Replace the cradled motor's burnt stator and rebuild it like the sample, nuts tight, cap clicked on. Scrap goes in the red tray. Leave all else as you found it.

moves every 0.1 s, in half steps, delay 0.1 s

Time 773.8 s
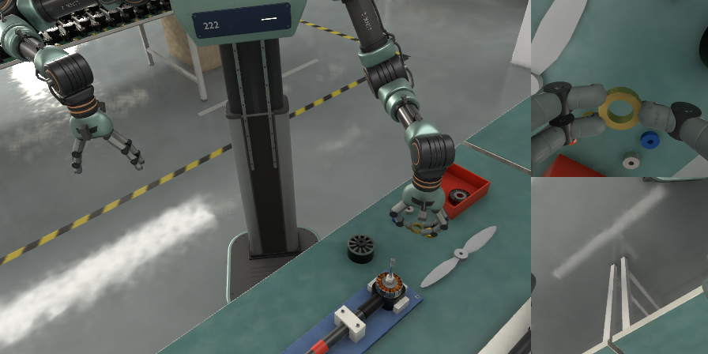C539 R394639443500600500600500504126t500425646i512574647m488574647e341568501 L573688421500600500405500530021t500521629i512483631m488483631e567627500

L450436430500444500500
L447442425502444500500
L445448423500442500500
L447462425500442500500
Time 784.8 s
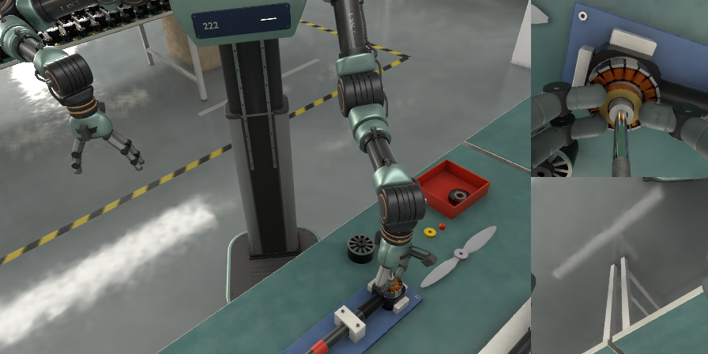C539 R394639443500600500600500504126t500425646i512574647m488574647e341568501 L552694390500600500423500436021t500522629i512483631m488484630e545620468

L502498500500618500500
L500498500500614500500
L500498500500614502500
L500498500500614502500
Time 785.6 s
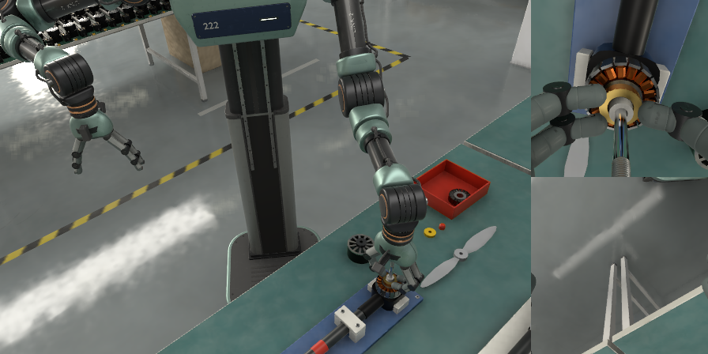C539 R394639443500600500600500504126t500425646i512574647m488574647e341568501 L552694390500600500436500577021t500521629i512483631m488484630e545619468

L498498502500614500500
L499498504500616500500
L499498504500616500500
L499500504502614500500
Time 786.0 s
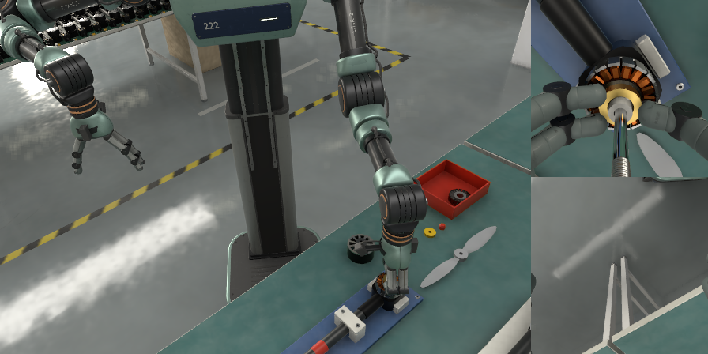C539 R394639443500600500600500504126t500425646i512574647m488574647e341568501 L552694389500600499513501599021t500521629i512483631m488484630e545619468

L499498504502616500500
L499498504500616500500
L499500504500614500500
L501500504500614500500
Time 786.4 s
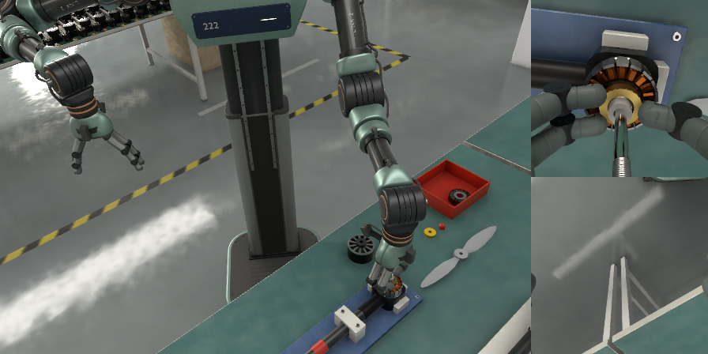C539 R394639443500600500600500504126t500425646i512574647m488574647e341568501 L552694389500600500587500549021t500521629i512483631m488484630e545619467

L501498504500616500500
L501498504500616500500
L501500504500612500500
L503500505500614500500
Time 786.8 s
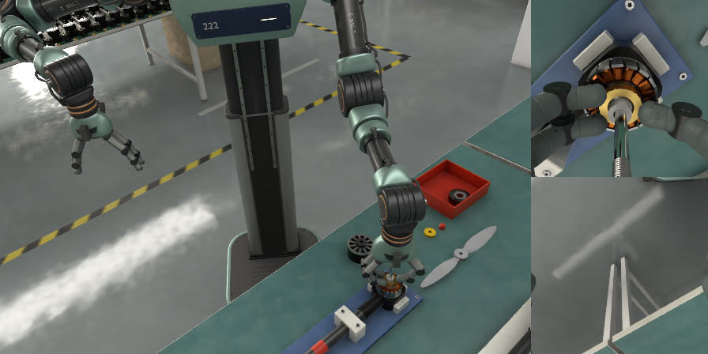C539 R394639443500600500600500504126t500425646i512574647m488574647e341568501 L551694389500600500595500469021t500521629i512483631m488484630e545619467

L503498505500616500500
L503500503500612500500
L503500503500600500500
L503498503500584500500
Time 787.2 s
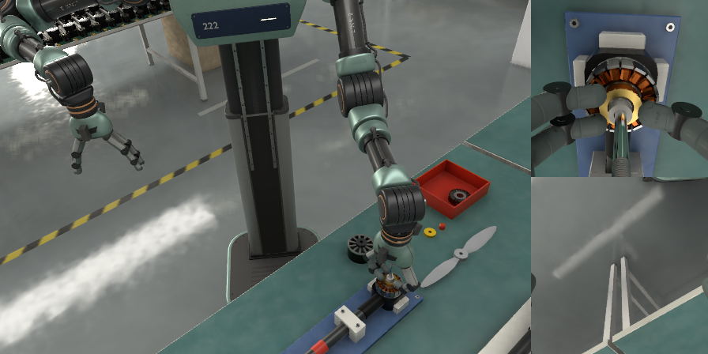C539 R394639443500600500600500504126t500425646i512574647m488574647e341568501 L551694390500600500544500410021t500521629i512483631m488484630e545619467

L503498503500548500500
L503498503500518502500
hold
hold
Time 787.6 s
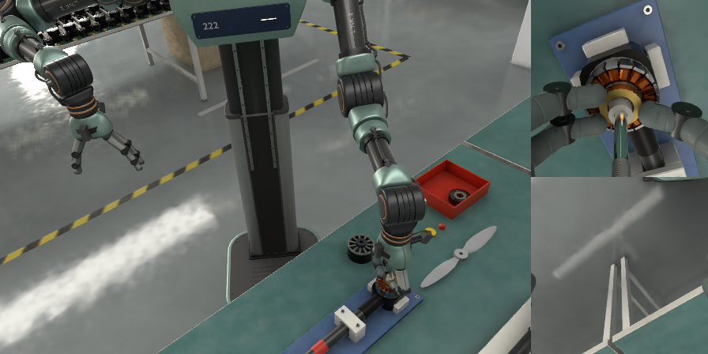C539 R394639443500600500600500504126t500425646i512574647m488574647e341568501 L551694390500600500523500403021t500521629i512483631m488484630e545619468

L504498501500498500500t500493497i500507497m500506497
Lt500498499i500502499m500502499
L503498503500498500500t500501500i500499500m500499500
L503500503498492500500t500502500i500498500m500498500
L503500503500468500500t500504500i500496500m500496500
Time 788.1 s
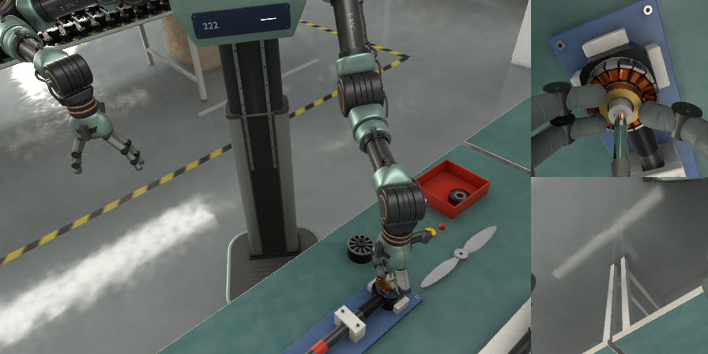C539 R394639443500600500600500504126t500425646i512574647m488574647e341568501 L551694390500600500524500403021t500522629i512483631m488484631e545619467

L502498502500438500500t500505500i500495500m500495500
L502498500500410500500t500506500i500493500m500492500
L500498502500394500500t500502500
L500498502500388500500
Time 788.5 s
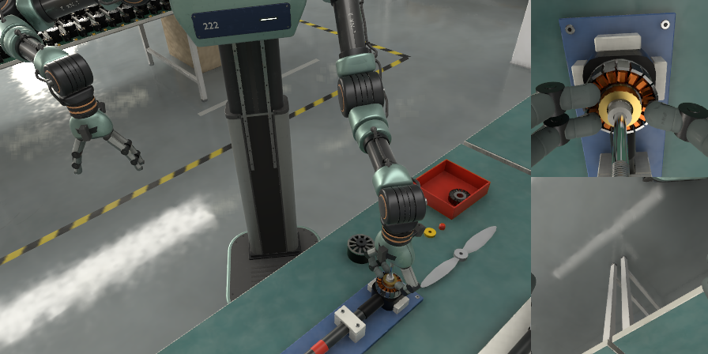C539 R394639443500600500600500504126t500425646i512574647m488574647e341568501 L552694390500600500568500427033t500528629i512477631m488478631e545619467

L500498502498388500500
L502498502498384500500
L502498502500386500500
L502498502500386500500
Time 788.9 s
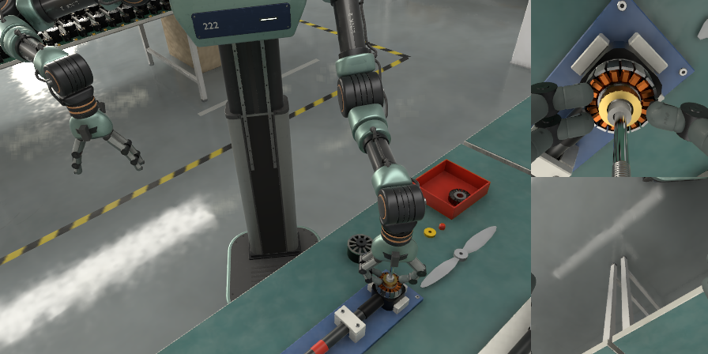C539 R394639443500600500600500504126t500425646i512574647m488574647e341568501 L552694390500600500599500490035t500527629i512475631m488475631e545619468

L502498500500386500500
L502498502500384500500
L502498502500384500500
L502498502498386500500
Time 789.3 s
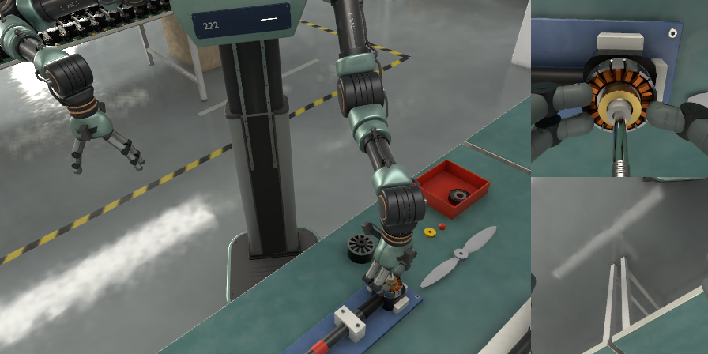C539 R394639443500600500600500504126t500425646i512574647m488574647e341568501 L552694389500600500575499567035t500527629i512475631m488475631e545619467

L502498502498386500500
L502498502500386500500
L502498502500384502500
L502498502500386500500
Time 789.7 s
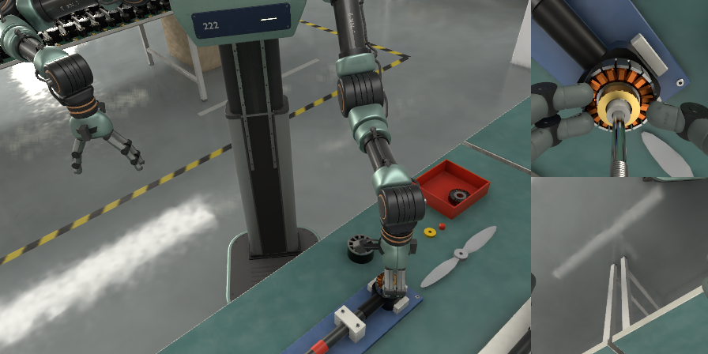C539 R394639443500600500600500504126t500425646i512574647m488574647e341568501 L552694390500600500492500600035t500527629i512475631m488475631e545619467

L502500502500384500500
L500498502498386500500
L502498502498384500500
L502498502500386500500
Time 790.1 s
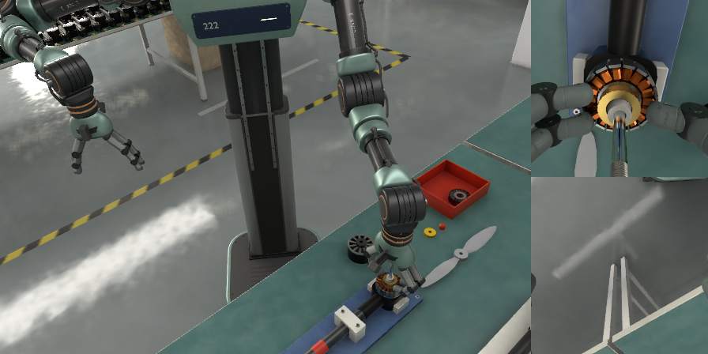C539 R394639443500600500600500504126t500425646i512574647m488574647e341568501 L552694390500600500421500561035t500527629i512475631m488475631e545619468

L502498500500386500500
L502498502500384500500
L500498502500384500500
L502498502500386500500
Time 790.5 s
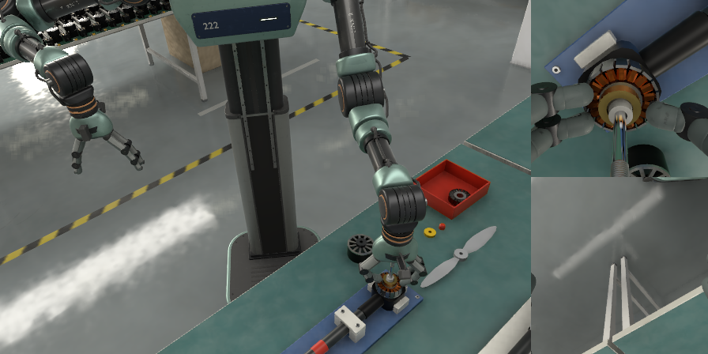C539 R394639443500600500600500504126t500425646i512574647m488574647e341568501 L552694389500600500400500493035t500527629i512475631m488475631e545619467

L502498502500384500500
L502500502500384500500
L502498502500388500500t500494501i500505500m500504500
L502498502498398500500t500493501m500505500
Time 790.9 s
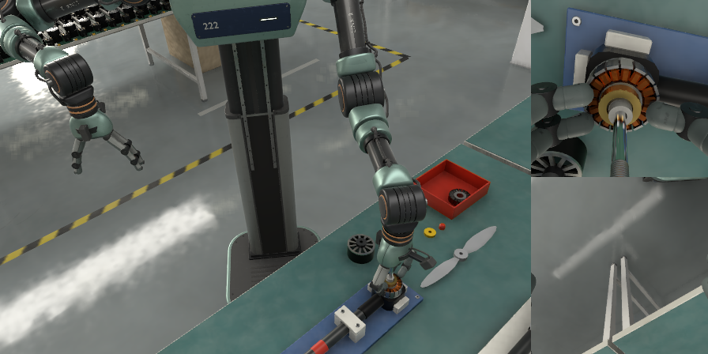C539 R394639443500600500600500504126t500425646i512574647m488574647e341568501 L552694390500600500446500416035t500527629i512475631m488475631e545619467

L502498502498416500500t500494500i500505500m500505500
L500498502500454500500i500506500m500505500
L502498502t500503500i500505500m500505500
Lt500503500i500506500m500505500
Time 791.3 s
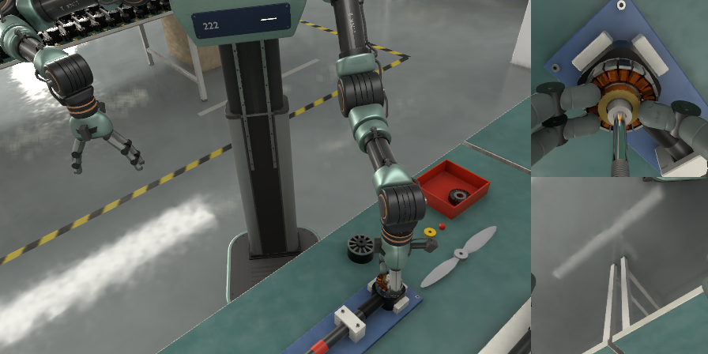C539 R394639443500600500600500504126t500425646i512574647m488574647e341568501 L552694389500600500491500400024t500521630i512480631m488480631e545619468

L502498502500506500500i500500499m500505500
L502498502500532500500m500505500
L502498500500562500500t500497499i500502499m500501499
L502498500500588500500t500493497i500506498m500503498
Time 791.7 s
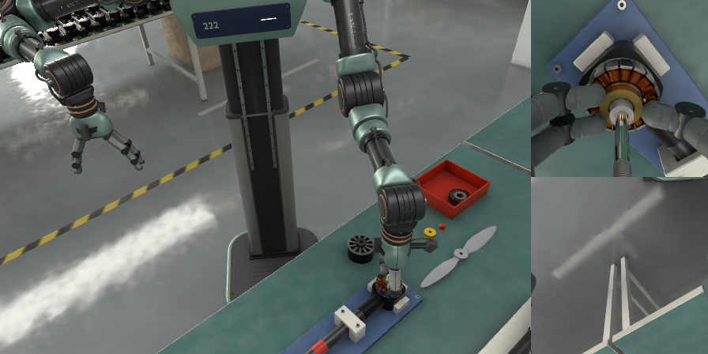C539 R394639443500600500600500504126t500425646i512574647m488574647e341568501 L551694390500600500482500402024t500524630i512482631m488484631e545619468

L504498499500606500500t500490496i500508497m500505497
L502498498500612502500t500491496i500509496m500507496
L502498498500616502500
L502498498498614502500
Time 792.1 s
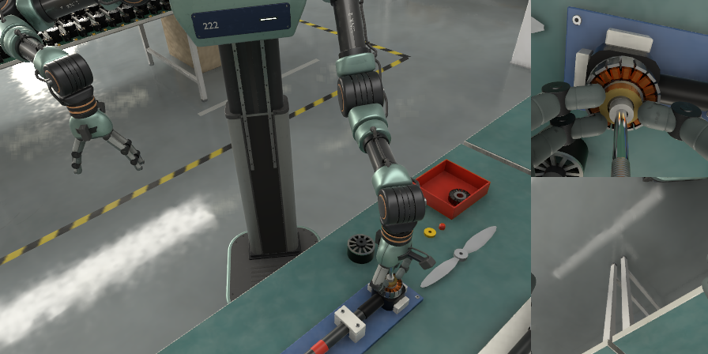C539 R394639443500600500600500504126t500425646i512574647m488574647e341568501 L552694390500600501416500445021t500521629i512482631m488484631e545619467

L500498500498614500500
L500498500500614500500
L500500500500616500500
L500500500500616502500
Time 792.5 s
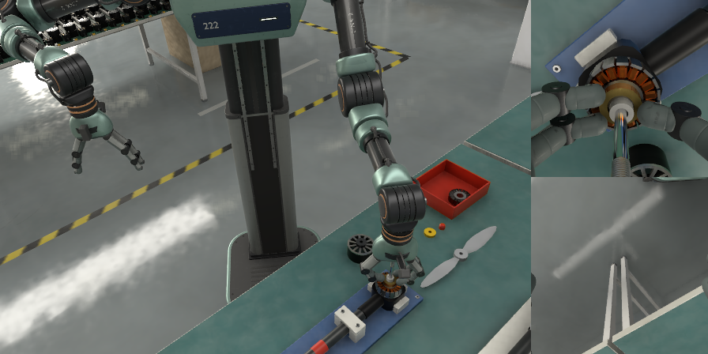C539 R394639443500600500600500504126t500425646i512574647m488574647e341568501 L552694390500600500401500514021t500521629i512482631m488484631e545619468

L498498500500614502500
L498498502500612500500
L498500502500616500500
L498500502500616500500
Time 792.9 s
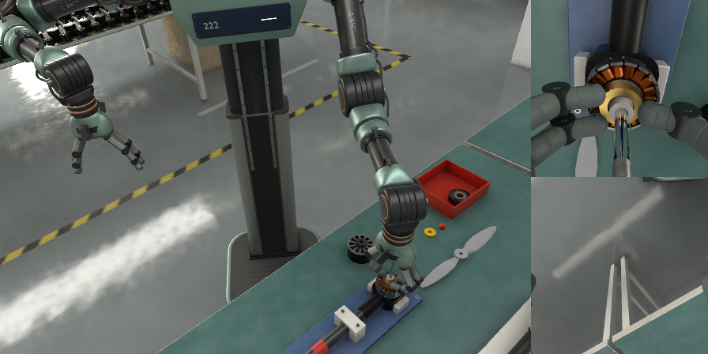C539 R394639443500600500600500504126t500425646i512574647m488574647e341568501 L552694389500600500453500588021t500521629i512482631m488484631e545619468

L497498503500614500500
L497498503500616500500
L497500503502616500500
L497500503502614500500
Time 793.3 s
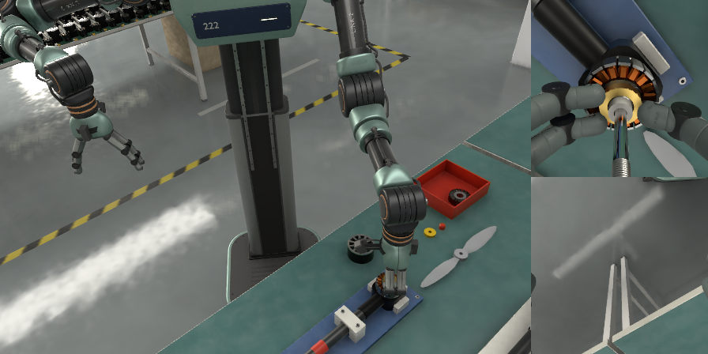C539 R394639443500600500600500504126t500425646i512574647m488574647e341568501 L552694389500600499523500597021t500521629i512482631m488484631e545619468

L499500506500616500500
L499500506500616500500
L501500506500614500500
L501500506500616500500
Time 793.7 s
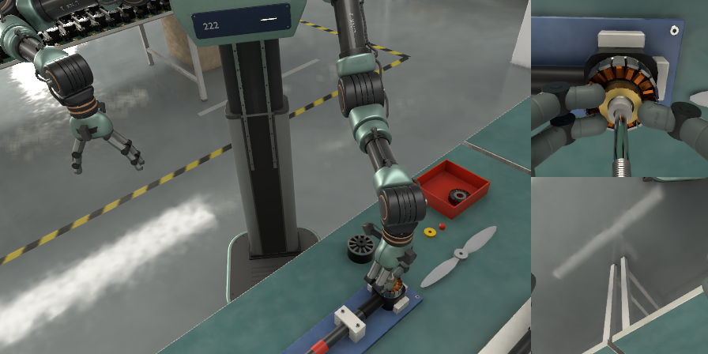C539 R394639443500600500600500504126t500425646i512574647m488574647e341568501 L552694389500600500587500549021t500521629i512483631m488484631e545619467

L501500506500614500500
L501500506500616500500
L503500505500614500500
L503500505500614500500
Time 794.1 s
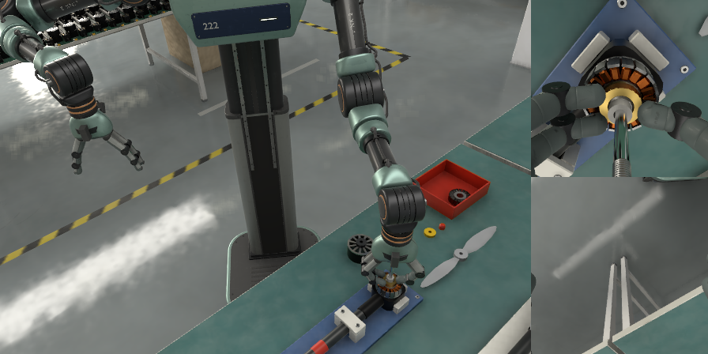C539 R394639443500600500600500504126t500425646i512574647m488574647e341568501 L551694389500600499595500468021t500521629i512483631m488484631e545619468

L503500505500614498500
L503500503500602498500
L503500503500584500500
L503498503500548500500
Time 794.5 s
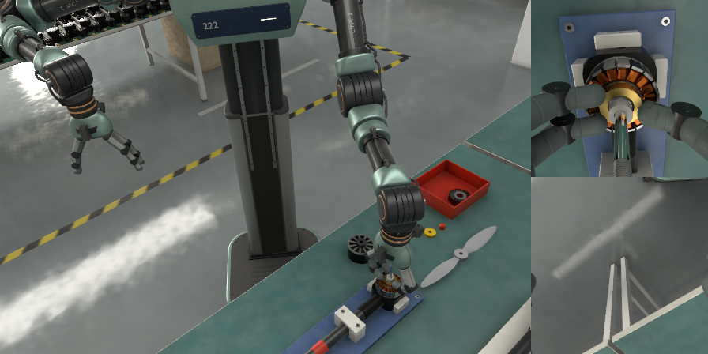C539 R394639443500600500600500504126t500425646i512574647m488574647e341568501 L551694390500600500537500407021t500521629i512483631m488484631e545619467

L503498503500518500500
hold
hold
Lt500495498i500507497m500505498
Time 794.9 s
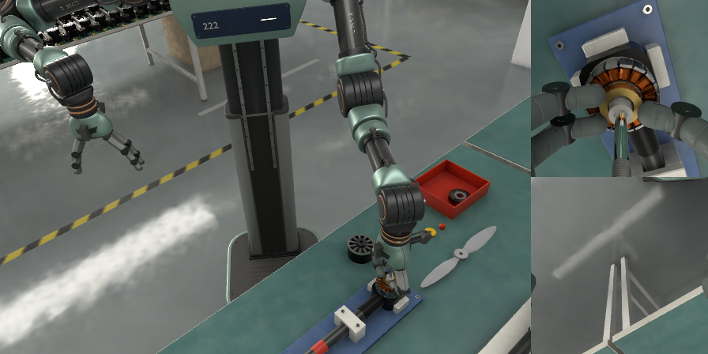C539 R394639443500600500600500504126t500425646i512574647m488574647e341568501 L551694390500600500524500403021t500521629i512483631m488484631e545619468

L504498501500498500500t500498499i500502499m500502499
Lt500501500i500499500m500499500
L504500501500492500500t500502500i500498500m500498500
L503500503500466500500t500504500i500496500m500496500
L503498503500438502500t500505500i500495500m500495500
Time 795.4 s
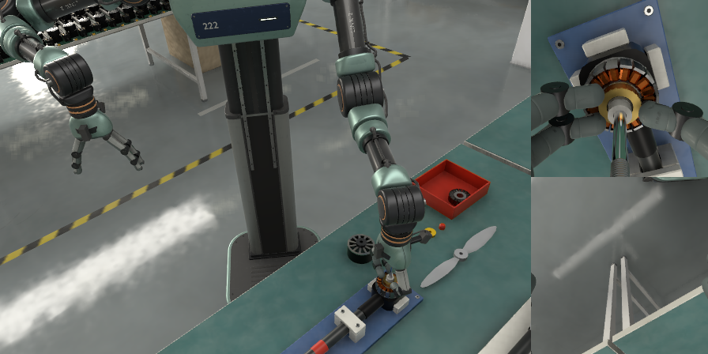C539 R394639443500600500600500504126t500425646i512574647m488574647e341568501 L551694389500600500529500404023t500522629i512481631m488483631e545619467

L502498502498412502500i500494500m500491500
L502498502498394500500m500493500
L500498502500388500500m500496500
L500498502500386500500
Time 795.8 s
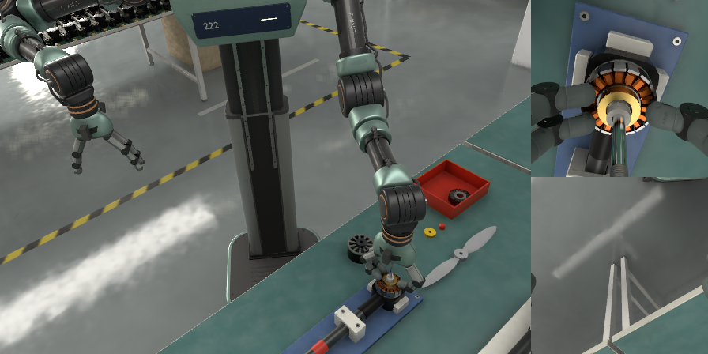C539 R394639443500600500600500504126t500425646i512574647m488574647e341568501 L552694390500600500587500451035t500527629i512475631m488475631e545619468

L500498502500388500500
L502498502500386500500
L502498502500386500500
L502498502500386500500
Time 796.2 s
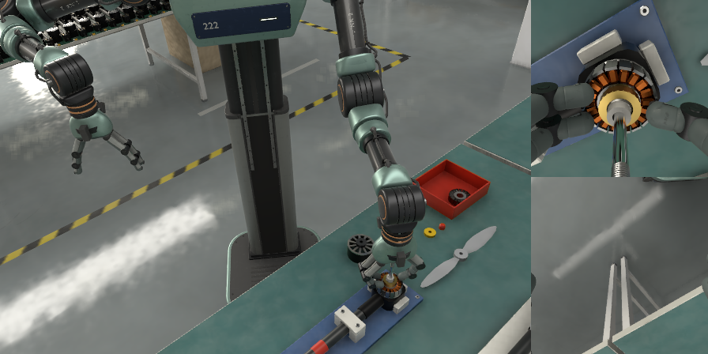C539 R394639443500600500600500504126t500425646i512574647m488574647e341568501 L552694390500600500595500530035t500527629i512475631m488475631e545619468

L502498502500384500500
L502498502500386500500
L502498502500386500500
L502498502498386500500
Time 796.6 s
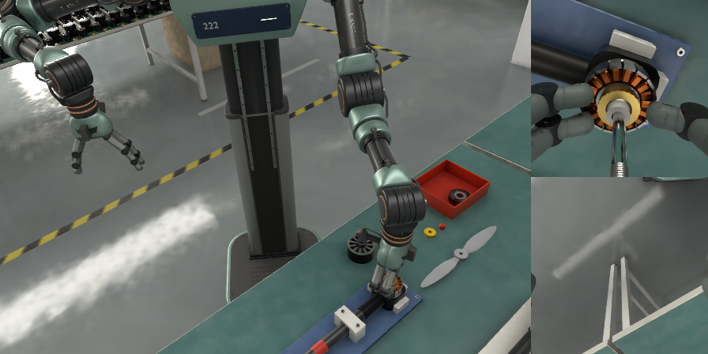C539 R394639443500600500600500504126t500425646i512574647m488574647e341568501 L552694390500600501542499591035t500527629i512475631m488475631e545619467

L502498502498386500500
L502500502500388500500
L500498500500384500500
L502498500500386500500
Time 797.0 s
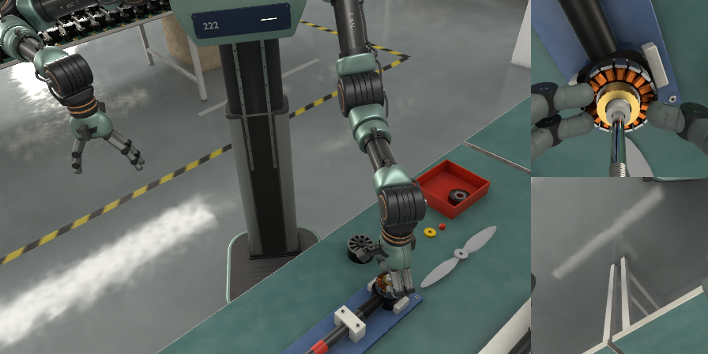C539 R394639443500600500600500504126t500425646i512574647m488574647e341568501 L552694390500600500461500592035t500527629i512475631m488475631e545619467

L502498502498386500500
L502498502498386500500
L499498504500384500500
L502498502500384500500
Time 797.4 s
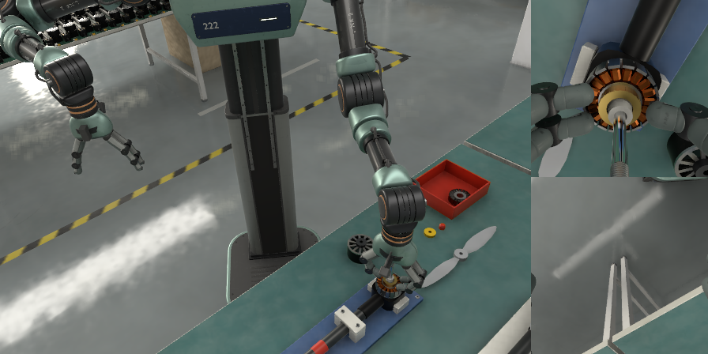C539 R394639443500600500600500504126t500425646i512574647m488574647e341568501 L552694390500600500406500533035t500527629i512475631m488475631e545619467

L502498502500386500500
L502498502500386500500
L502498502500388500500
L502498502498386500500
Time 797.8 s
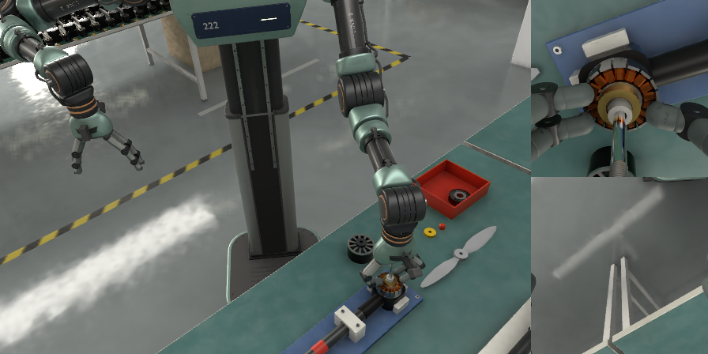C539 R394639443500600500600500504126t500425646i512574647m488574647e341568501 L552694390500600500407500463035t500527629i512475631m488475631e545619467

L502500502498386500500
L502500502500388500500t500494501i500504500m500505500
L500498502500400500500t500493501i500505500
L500498502500418500500t500494500i500505500m500505500
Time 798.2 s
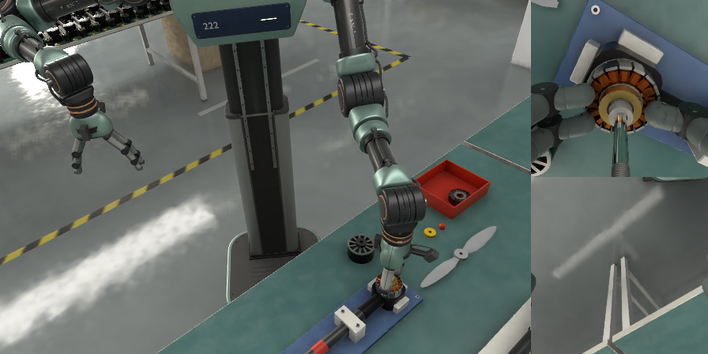C539 R394639443500600500600500504126t500425646i512574647m488574647e341568501 L552694390500600500464500407031t500525630i512476631m488477631e545619468

L502498502500452500500i500505500m500505500
Lt500503500i500505500m500505500
Lt500503500i500505500m500505500
Li500501500m500505500
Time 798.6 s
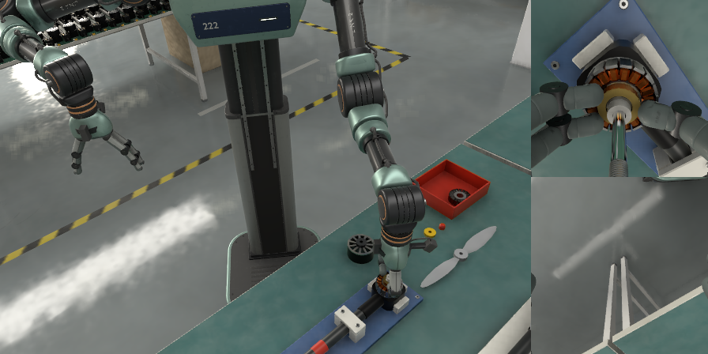C539 R394639443500600500600500504126t500425646i512574647m488574647e341568501 L551694390500600500492500400024t500523630i512482631m488483631e545619468

Lm500506500
Lt500496498i500503498m500502498
L502500500500504500500t500490495i500507496m500506496
L502500500500524500500t500485492i500511494m500510493
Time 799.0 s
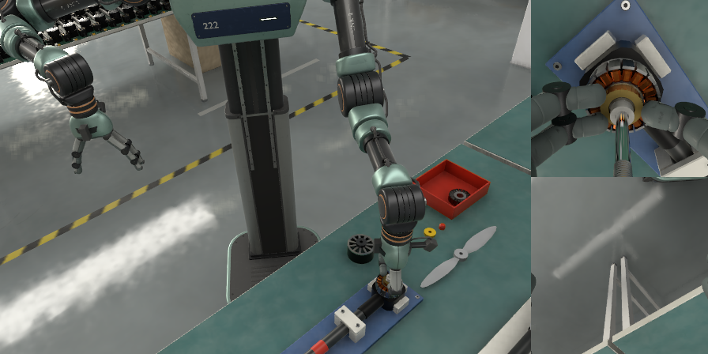C539 R394639443500600500600500504126t500425646i512574647m488574647e341568501 L552694390500600500492500400022t500523629i512484630m488485631e545619468

L502498500500546500500t500485492i500512494m500512493
L502498500500564502500t500484493i500513494m500514493
L502498500500576502500
L502498500500580500500i500514493
